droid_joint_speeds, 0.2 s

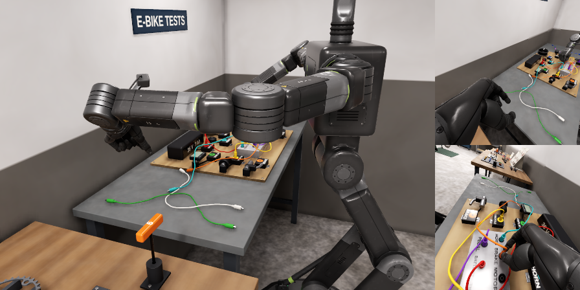R joints 43 92 -78 95 138 -50 -74, 281 -429 908, -22 17 -96, 61 79 0, 0, tips 14 39 123, 16 56 125, 7 44 66, -10 42 59, -22 41 53. L joints 87 51 -86 60 135 -78 -29, 522 277 1113, -41 -40 -82, -71 71 0, 10, tips 15 -29 124, 15 -65 126, 6 -44 74, -10 -40 65, -22 -39 59. Torso joints 388. Base. Camera 238 1059 1421, 11 -93 -35, -99 -11 -2

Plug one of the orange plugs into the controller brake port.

[0.00, 0.00, 0.00, 0.00, 0.00, 0.00, 0.00, 0.91, -0.001, -0.058, 0.010, -0.007, 0.061, 0.009, -0.005, 0.004, 0.008, 0.000, -0.006, 0.011, 0.001, -0.012, 0.011, 0.00, 0.00, 0.00, 0.00, 0.00, 0.00, 0.00, 0.90, 0.000, 0.000, 0.000, 0.000, 0.000, 0.000, 0.000, 0.000, 0.000, 0.000, 0.000, 0.000, 0.000, 0.000, 0.000, 0.000, 0.000, 0.000, 0.00]
